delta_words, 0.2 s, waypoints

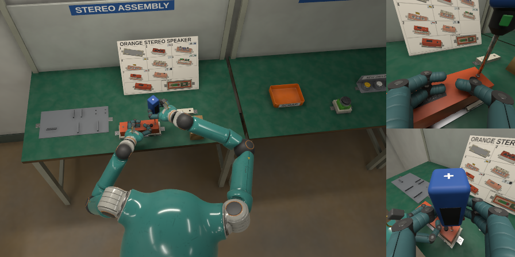R -114 1377 936, -61 49 62, 70 -3 71, 35, tips 0 -26 145, 12 26 146, -12 26 146. L -179 1520 935, 27 37 89, 96 1 -29, 14, tips 0 16 129, 12 -15 131, -12 -15 131. Base. Camera 1591, 4 86 51, 100 -5 0

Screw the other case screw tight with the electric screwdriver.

R down 6 away 1 tipaway 0 close 14t500537482i500467486m500467486 L left 1 down 5 away 1 tipnear 1 ccw 1 open 1t500500500i500499499m500497502 B500500500
